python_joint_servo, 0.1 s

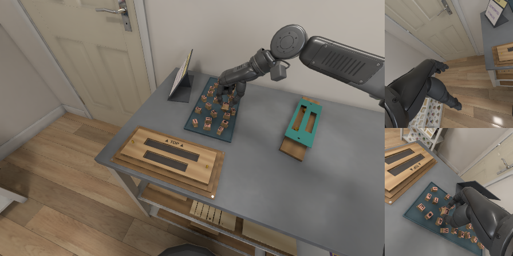R joints 123 56 -101 93 117 -60 -29, 563 -222 88, 1 -1 -100, 48 88 0, 7, tips 15 30 124, 16 60 125, 7 45 62, -10 42 56, -22 42 51. L joints 25 113 33 118 111 -85 38, 385 333 276, 0 0 -100, -100 0 0, 96, tips 15 12 123, 21 -106 124, 4 -106 125, -13 -107 122, -28 -104 102. Torso joints 136. Base. Head -12 35. Camera 198 -18 405, 64 -17 -75, -20 -98 5
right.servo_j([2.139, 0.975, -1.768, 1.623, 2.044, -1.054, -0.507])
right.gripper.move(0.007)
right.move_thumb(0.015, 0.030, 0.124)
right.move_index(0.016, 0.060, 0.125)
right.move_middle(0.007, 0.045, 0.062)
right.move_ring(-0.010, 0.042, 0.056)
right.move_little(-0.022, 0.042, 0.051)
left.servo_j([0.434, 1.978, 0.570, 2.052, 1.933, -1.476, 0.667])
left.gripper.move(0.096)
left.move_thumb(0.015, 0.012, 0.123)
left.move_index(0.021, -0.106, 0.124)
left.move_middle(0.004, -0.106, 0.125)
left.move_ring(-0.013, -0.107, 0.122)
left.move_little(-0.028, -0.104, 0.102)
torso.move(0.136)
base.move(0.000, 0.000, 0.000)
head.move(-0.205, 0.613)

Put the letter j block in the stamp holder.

right.servo_j([2.085, 0.930, -1.699, 1.622, 2.178, -1.178, -0.786])
right.gripper.move(0.000)
right.move_thumb(0.016, 0.044, 0.120)
right.move_index(0.018, 0.048, 0.121)
right.move_middle(0.006, 0.045, 0.062)
left.servo_j([0.431, 1.976, 0.568, 2.054, 1.930, -1.473, 0.668])
torso.move(0.137)
head.move(-0.202, 0.611)
